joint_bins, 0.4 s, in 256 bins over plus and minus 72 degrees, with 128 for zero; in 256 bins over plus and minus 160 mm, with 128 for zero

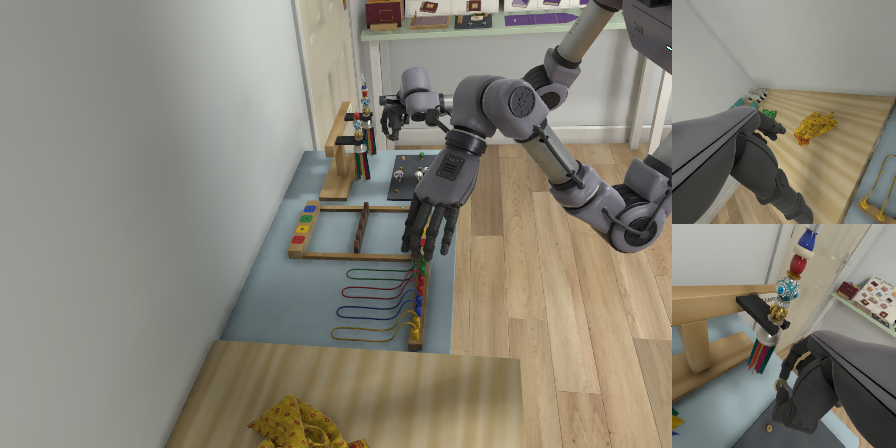R joints 15 17 77 -18 -77 86, 526 -494 104, 20 4 -98, 13 -99 -2, 4, tips 15 31 109, 22 56 109, 5 45 64, -12 42 57, -28 40 51. L joints 30 8 115 160 111 -146, 560 266 330, 9 0 -100, -67 -74 -6, 96, tips 15 12 123, 26 -105 124, 5 -106 125, -16 -106 122, -40 -102 103. Torso joints 599. Base. Camera 712 1066 934, 0 -82 -58, -99 8 -11

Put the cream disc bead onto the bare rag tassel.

132 128 154 138 112 97 0 128 128 128 128 128 128 128 128 128 128 128 128 128 128 128 128 128 128 128 128 128 255 128 128 128 128 128 128 128 128 128 128 128 128 128 128 128 128 128 128 128
